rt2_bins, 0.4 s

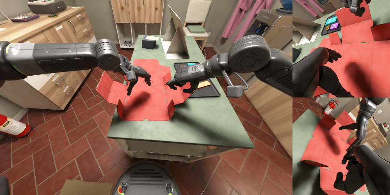R 453 -139 128, 19 1 -98, 27 96 6, 12, tips 17 27 106, 17 66 107, 6 43 74, -10 40 66, -22 39 59. L 509 33 85, -1 2 -100, -62 78 2, 96, tips 15 18 120, 21 -103 125, 4 -103 125, -12 -104 122, -28 -101 104. Base. Head 0 41. Camera 170 0 439, 62 0 -79, 1 -100 0

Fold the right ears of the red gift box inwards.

0 100 140 100 130 94 168 220 128 129 129 128 129 128 128 128 128 128 128 128 128 128 128 131 97 83 127 127 139 15 128 122 130 128 132 129 128 131 128 128 130 128 128 128 128 128 128 128 128 128
